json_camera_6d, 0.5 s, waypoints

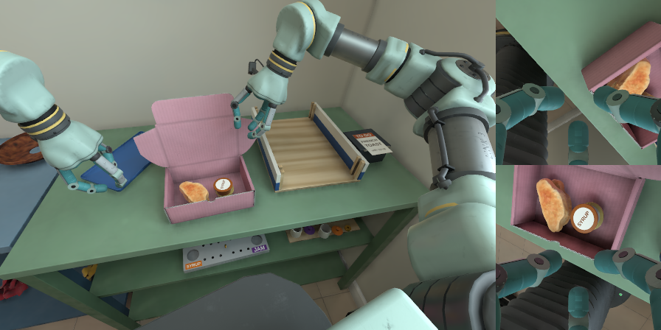R 0 -94 537, -43 71 56, 90 35 24, 31, tips 0 -24 147, 20 12 147, -20 12 147. L -299 35 468, 17 64 75, -15 -74 66, 28, tips 0 23 146, 19 -11 145, -18 -11 145. Base. Head -25 43. Camera 543, 0 -73 -68
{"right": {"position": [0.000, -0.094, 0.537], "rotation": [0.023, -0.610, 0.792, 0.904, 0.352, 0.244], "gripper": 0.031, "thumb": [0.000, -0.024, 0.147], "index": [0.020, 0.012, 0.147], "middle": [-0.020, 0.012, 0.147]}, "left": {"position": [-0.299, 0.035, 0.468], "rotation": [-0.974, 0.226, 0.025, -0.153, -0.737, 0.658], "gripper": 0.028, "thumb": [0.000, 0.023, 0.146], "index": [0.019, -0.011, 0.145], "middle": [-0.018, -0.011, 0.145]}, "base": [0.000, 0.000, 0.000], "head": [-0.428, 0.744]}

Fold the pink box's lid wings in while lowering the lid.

{"right": {"position": [0.021, -0.146, 0.595], "rotation": [0.203, -0.603, 0.771, 0.873, 0.468, 0.136], "gripper": 0.032, "thumb": [0.000, -0.024, 0.147], "index": [0.021, 0.012, 0.146], "middle": [-0.021, 0.012, 0.146]}, "left": {"position": [-0.308, -0.066, 0.529], "rotation": [-0.854, -0.213, 0.475, 0.420, -0.821, 0.387], "gripper": 0.032, "thumb": [0.000, 0.024, 0.147], "index": [0.021, -0.012, 0.147], "middle": [-0.021, -0.012, 0.147]}, "base": [0.000, 0.000, 0.001], "head": [-0.427, 0.744]}
